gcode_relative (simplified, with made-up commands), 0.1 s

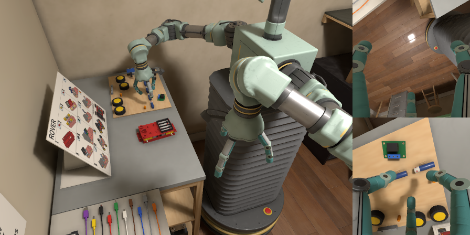R 454 -308 74, -10 1 -100, 77 63 -7, 62, tips 0 -39 146, 34 19 147, -34 19 146. L 332 369 313, 0 0 -100, 0 -100 0, 142, tips 0 82 147, 71 -41 147, -71 -41 147. Base. Camera 596 734 825, -20 -72 -67, -96 29 -2

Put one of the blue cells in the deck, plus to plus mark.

T1 G91 G1 X-3.7 Y-22.5 Z-1.3 A-0.6 B0.5 C-5.3 S61.6
